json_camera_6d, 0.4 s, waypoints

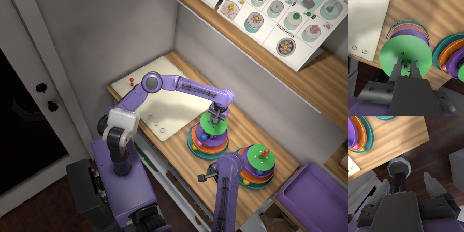R 171 274 1031, -8 53 85, 43 79 -45, 94. L 215 25 1349, -8 53 84, 84 49 -23, 24. Base. Camera 1367, 8 -53 -84
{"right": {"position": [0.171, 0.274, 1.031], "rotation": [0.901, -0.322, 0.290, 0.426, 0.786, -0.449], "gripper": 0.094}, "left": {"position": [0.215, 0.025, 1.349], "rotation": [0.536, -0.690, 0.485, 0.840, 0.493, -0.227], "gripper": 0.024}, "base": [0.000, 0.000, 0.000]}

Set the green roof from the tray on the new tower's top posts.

{"right": {"position": [0.170, 0.274, 1.031], "rotation": [0.901, -0.322, 0.291, 0.426, 0.786, -0.449], "gripper": 0.094}, "left": {"position": [0.220, 0.043, 1.370], "rotation": [0.532, -0.694, 0.485, 0.843, 0.487, -0.229], "gripper": 0.000}, "base": [0.000, 0.000, 0.001]}
